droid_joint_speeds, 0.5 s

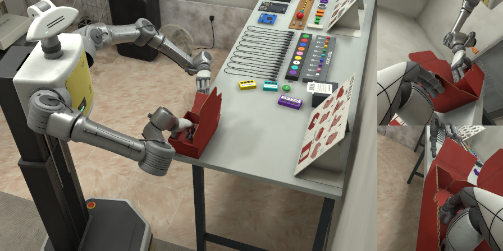R joints 70 19 -105 108 18 -54 82, 463 155 838, 1 0 -100, 64 77 0, 49, tips 13 18 134, 25 83 135, 6 84 135, -11 85 131. L joints 28 66 -68 59 -3 82 47, 522 394 882, 10 -70 -71, -9 70 -71, 55, tips 13 -15 134, 25 -87 135, 6 -86 135, -11 -88 131. Torso joints 789. Base. Camera 741 -1289 2240, -13 73 -67, 99 13 -4

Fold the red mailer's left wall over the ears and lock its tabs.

[0.00, 0.00, 0.00, 0.00, 0.00, 0.00, 0.00, 0.51, 0.000, 0.000, 0.000, 0.000, 0.001, 0.002, 0.002, -0.001, 0.002, 0.000, 0.000, 0.000, 0.34, -0.21, -0.21, -0.43, -0.25, 0.50, 0.02, 0.47, 0.000, 0.000, 0.000, 0.000, 0.003, 0.000, 0.000, 0.000, 0.000, 0.000, 0.000, 0.000, 0.000, 0.000, 0.000, 0.000]
